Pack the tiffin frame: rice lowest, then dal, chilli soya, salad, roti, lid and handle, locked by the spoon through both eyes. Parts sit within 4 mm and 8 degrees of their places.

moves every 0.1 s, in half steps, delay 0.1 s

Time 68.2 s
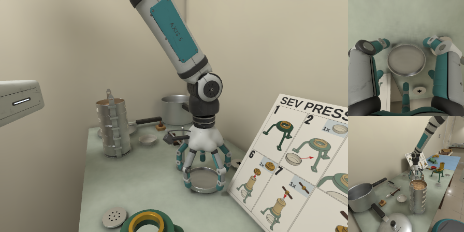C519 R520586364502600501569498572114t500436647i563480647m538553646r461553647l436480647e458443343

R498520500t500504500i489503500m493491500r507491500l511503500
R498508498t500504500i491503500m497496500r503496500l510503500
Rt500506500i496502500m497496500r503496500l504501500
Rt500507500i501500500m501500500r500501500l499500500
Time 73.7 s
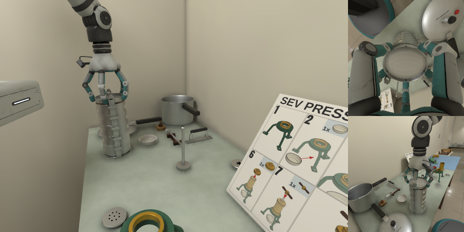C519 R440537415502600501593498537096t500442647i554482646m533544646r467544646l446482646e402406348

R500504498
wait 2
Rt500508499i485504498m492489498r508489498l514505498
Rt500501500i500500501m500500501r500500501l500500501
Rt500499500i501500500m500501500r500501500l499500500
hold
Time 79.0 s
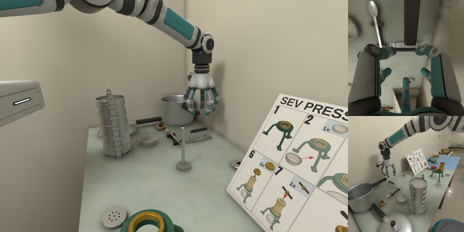C519 R527557434500600500586500448078t500453647i544485647m528538646r472538647l455486646e452463372

hold
hold
hold
R496496498
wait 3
R504510496506500504500t500504500i497501500m498497500r502497500l503501500
R510524494512500507500t500507500i493502500m496495500r504494500l506502500
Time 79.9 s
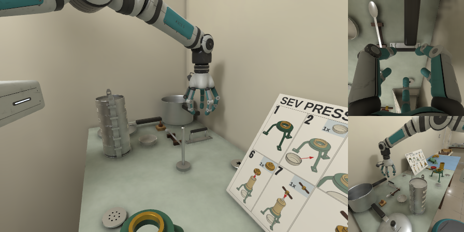C519 R527557434500600500586500448078t500453647i544485647m528538646r472538647l455486646e452463372

R510542492512500505500t500510500i490503500m494492500r506492500l509503500
R504554496508500502500t500510500i489504500m494491500r507491500l511503500
R498560502t500511500i489504500m493491500r507491500l511504500
R496560504502500500500t500511500i489504500m493491500r507491500l511504500
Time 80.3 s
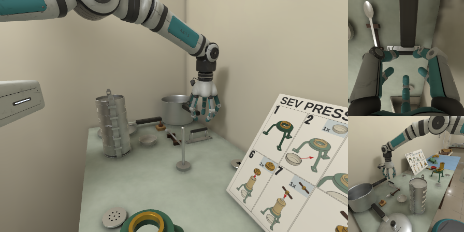C519 R529567434496600507585507448055t500465647i534489647m521529647r479529647l466489647e455471371

R496554504t500511500i489504500m493491500r507491500l511504500
R496546502t500508500m493490500r507491500l511503500
R496532502t500504499i494502498m497495498r504495498l506502498
R496518502t500501500i498500500m500499500r501499500l501500500
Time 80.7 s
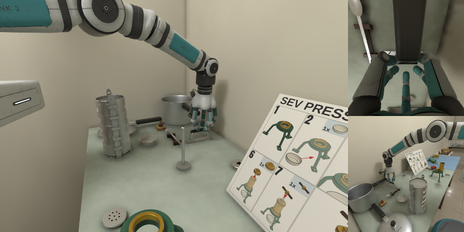C519 R529579435496600508585507448030t500477647i522493647m513519647r487519647l478493647e456478372

R496508500m499498500r501498500l503500500
Rt500503499i496502499m499496499r502496499l505500499
Rt500509495i488505493m494489494r507490494l512502494
Rt500514493i482508489m491484490r510486490l517503490
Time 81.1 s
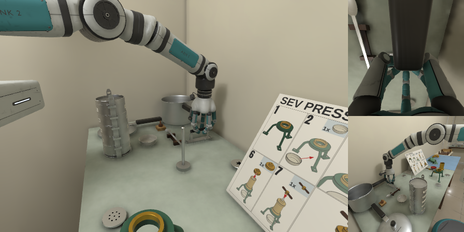C519 R529580436496600508585507448026t500477647i521492647m511518646r489515646l480495646e456480372

Rm493486491l516501491
Ri485507491m498487494l514497494
R498496496t500511494i485507491m500488495r503496497l513495495
Rm501488495l512495495
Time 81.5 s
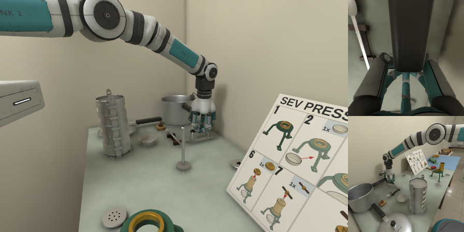C519 R529581436496600508585507448014t500481645i518493645m506515643r495507640l484499643e456479372

Rm501488496r503496498l512494495
hold
Ri486508492m502488496r502496498l512493496
hold
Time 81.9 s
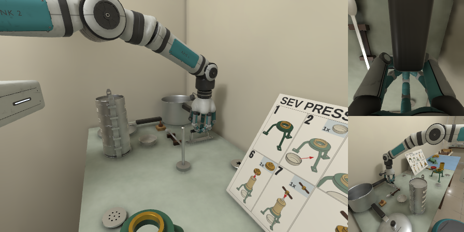C519 R529581435496600508585507448013t500480645i518493645m506515644r495507641l484499644e456479372

Rt500510495i486509491m503488495r502497497l511492495
Rm504488496r501498498l511491495
R498494498t500509495i488509492m504489496l510490496
R498484496m505489497r500499499l509490497
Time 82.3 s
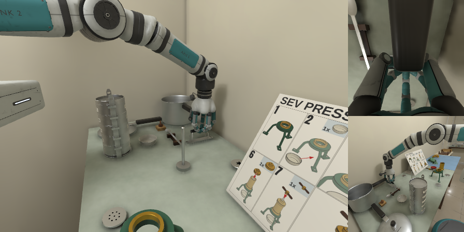C519 R529581435496600508585507448014t500480645i518493645m506514643r495507640l484499644e456479372

R500470492i488510492
R503446482502500498500t500512494i486510491l510490496
R505424472502498498500
R498406466500488498500i486511491m506488497r501498499l511490496
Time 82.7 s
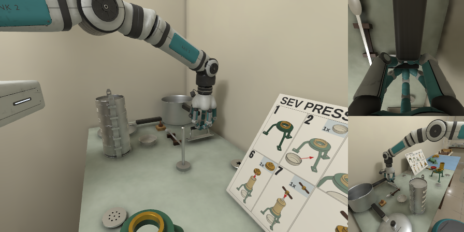C519 R529573433497600509586507449014t500480645i518493645m506514644r494507640l484498644e455469370

R486402467500478498500
R465402472500468498500t499511494i487511491
R447410479498462500500
R435424487498460500500t499510495i488510492l510490496
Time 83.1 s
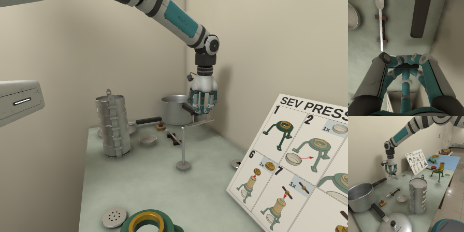C519 R525552427497600508594505465014t500480645i518493645m506514644r494507640l484498644e449448365

R428438495496462502500
R426446498496464502500
R426448502498464502500
R428450503500464502500
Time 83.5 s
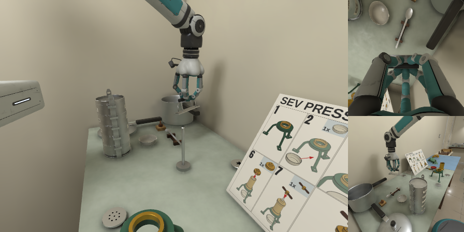C519 R510540426495600505600505493014t500480646i518493645m506514644r494507640l484498644e439434363

R430450501500464500500
R432452499500464500500
R432452499500464500500
R432454497500464500500
